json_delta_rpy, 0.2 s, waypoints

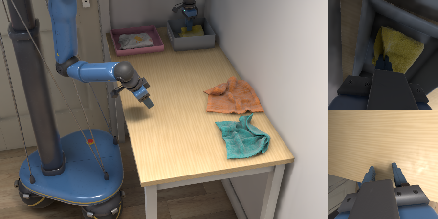R 348 -334 80, 41 32 -86, 30 -93 -21, 50. L 687 331 53, 3 5 -100, 14 -99 -5, 4. Base. Camera 147 -1751 1093, 15 79 -60, 98 -19 0

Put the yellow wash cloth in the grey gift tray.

{"left": {"position": {"x": -0.4, "y": 2.2, "z": -6.4}, "rotation": {"roll": 0.0, "pitch": -0.1, "yaw": 0.0}, "grip": 0.06}, "base": {"forward": 0.0, "left": -0.1, "turn_left": 0.0}}
